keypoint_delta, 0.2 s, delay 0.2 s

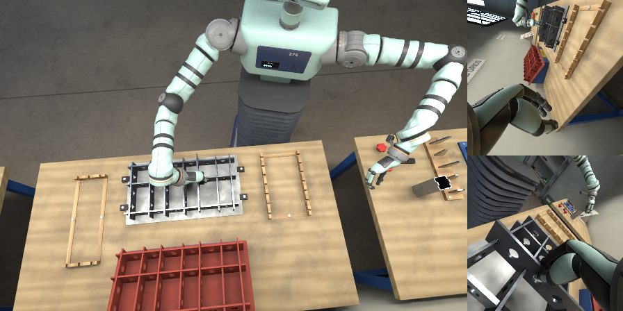R -137 979 271, 0 100 1, 100 0 10, 0, tips 13 33 105, 18 46 105, 3 46 105. L 501 891 237, 11 82 -56, 94 10 33, 17, tips 12 -24 105, 18 -54 106, 3 -54 105. Base. Camera 1069, 0 93 36, 100 0 0

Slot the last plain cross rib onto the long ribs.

R501508501503499500495499499t502514495i499491496m501495497 L500500500505500502496499499t500500500i500499500m500500500 B500500500
